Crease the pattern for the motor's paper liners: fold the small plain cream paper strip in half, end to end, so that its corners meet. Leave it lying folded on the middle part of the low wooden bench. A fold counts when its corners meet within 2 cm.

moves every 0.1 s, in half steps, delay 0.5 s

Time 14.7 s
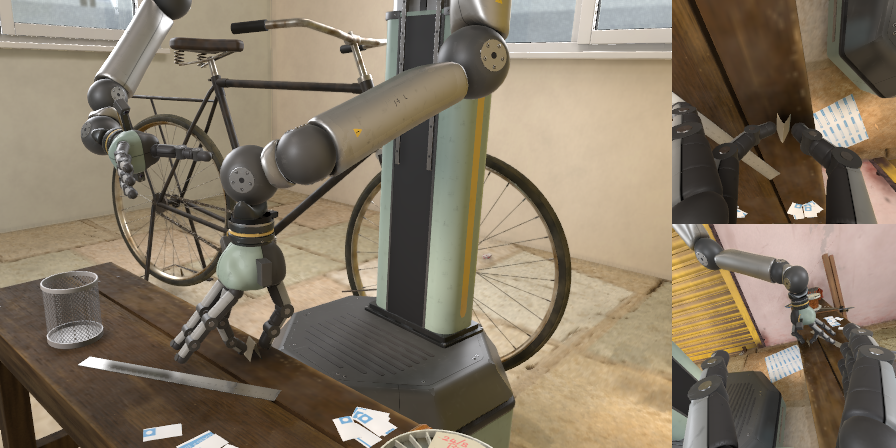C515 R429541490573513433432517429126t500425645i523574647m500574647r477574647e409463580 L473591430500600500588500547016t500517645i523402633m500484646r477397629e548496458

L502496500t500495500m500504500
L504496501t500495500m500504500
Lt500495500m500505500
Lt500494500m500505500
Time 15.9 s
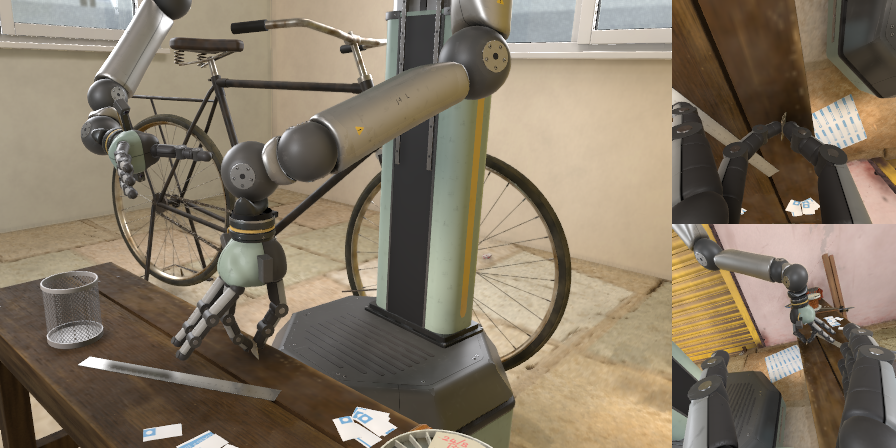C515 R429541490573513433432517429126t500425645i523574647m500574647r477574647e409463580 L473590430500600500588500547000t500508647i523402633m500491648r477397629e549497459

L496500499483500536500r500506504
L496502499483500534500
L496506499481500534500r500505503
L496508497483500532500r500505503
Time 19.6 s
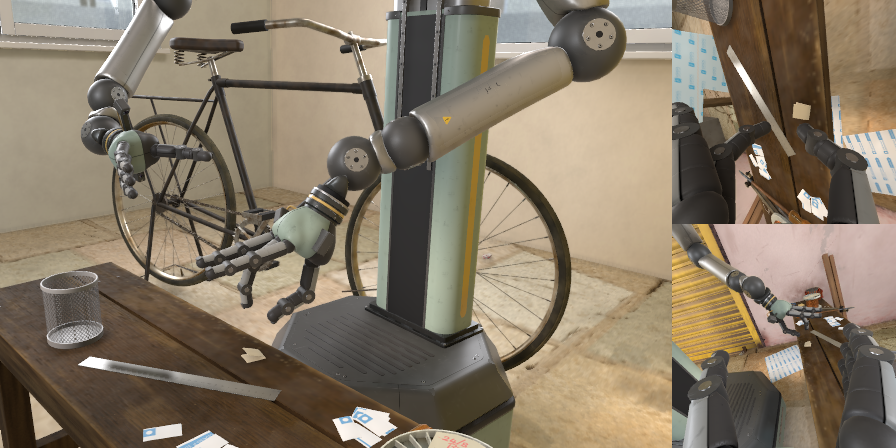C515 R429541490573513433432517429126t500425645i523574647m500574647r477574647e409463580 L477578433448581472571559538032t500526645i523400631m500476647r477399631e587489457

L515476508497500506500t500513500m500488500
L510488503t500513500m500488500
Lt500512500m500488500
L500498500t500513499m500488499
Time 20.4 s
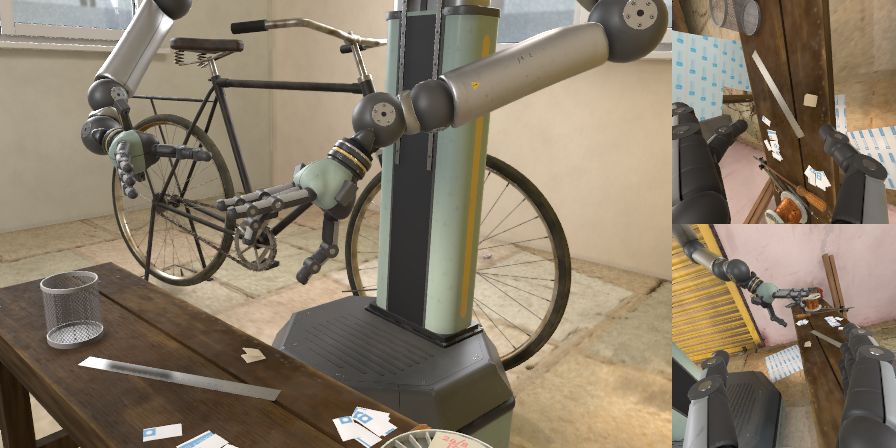C515 R429541490573513433432517429126t500425645i523574647m500574647r477574647e409463580 L482562436443577470568564536088t500553646i523400631m500448647r477399631e599483456

Lt500505499
Lt500503499
hold
hold
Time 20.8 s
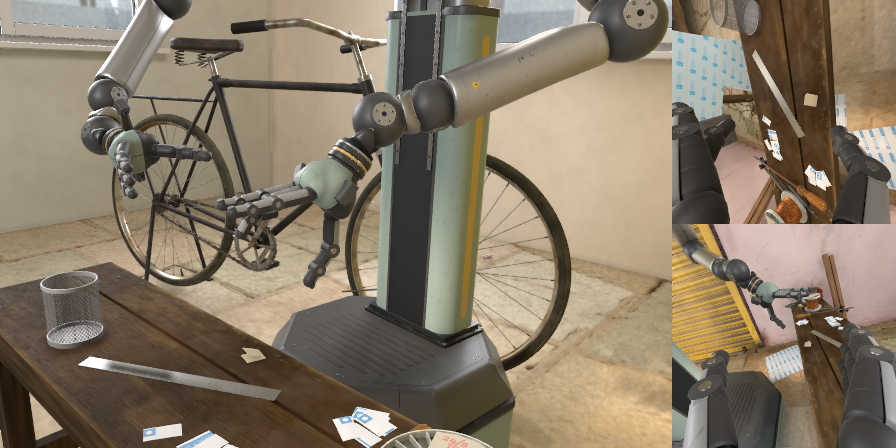C515 R429541490573513433432517429126t500425645i523574647m500574647r477574647e409463580 L482562435443577470568564536116t500567645i523400631m500433646r477399631e599483456

hold
hold
hold
hold
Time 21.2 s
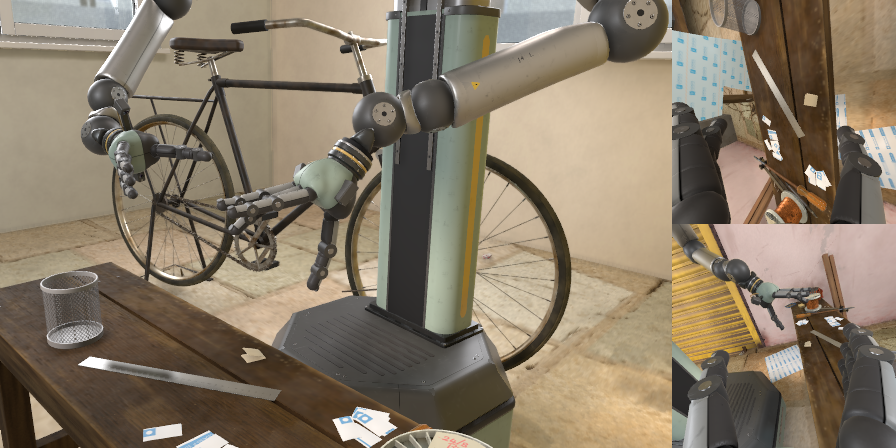C515 R429541490573513433432517429126t500425645i523574647m500574647r477574647e409463580 L482562435443577470568564536126t500574645i523400631m500426646r477399631e599483456

hold
hold
hold
hold
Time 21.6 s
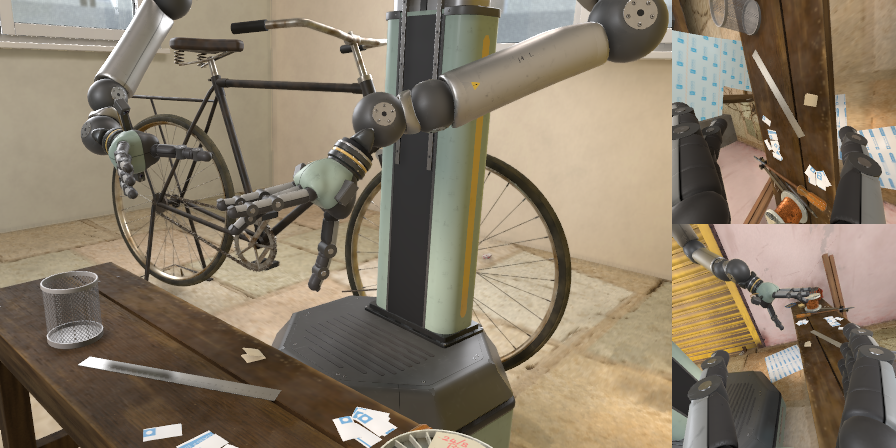C515 R429541490573513433432517429126t500425645i523574647m500574647r477574647e409463580 L482562435443577470568564536126t500576645i523400631m500426646r477399631e599483456

hold
hold
hold
hold
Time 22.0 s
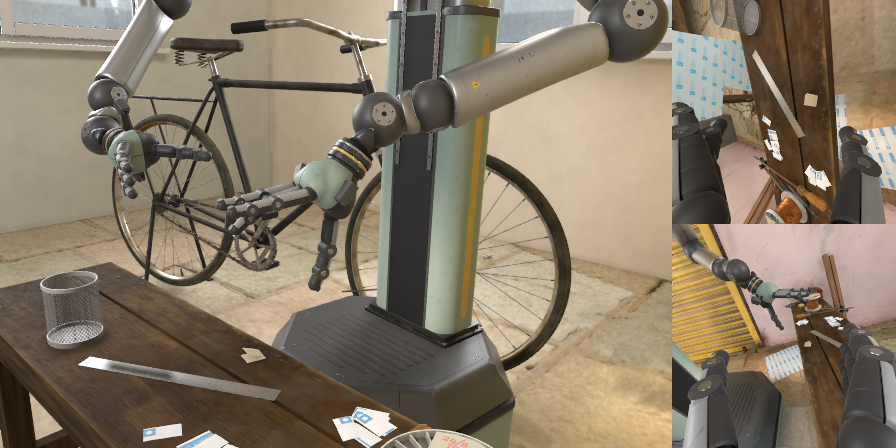C515 R429541490573513433432517429126t500425645i523574647m500574647r477574647e409463580 L482562435443577470568564536126t500576645i523400631m500426646r477399631e599483456

done
